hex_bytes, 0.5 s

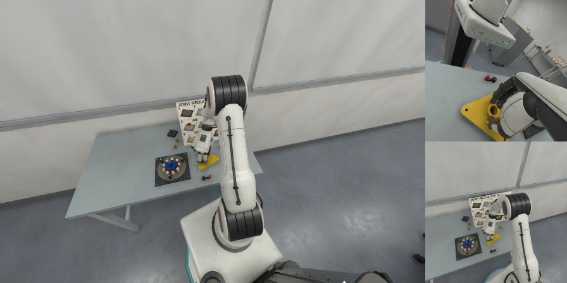R -41 769 503, 0 100 0, -36 0 -93, 30, tips 21 41 176, 34 93 178, 9 91 178, -14 57 88, -30 57 79. Camera 804, 0 77 64, 100 0 0

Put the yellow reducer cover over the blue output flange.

522A355517F68055D3E418008008008027FF7F48008008007F880F7BE7F18117C9
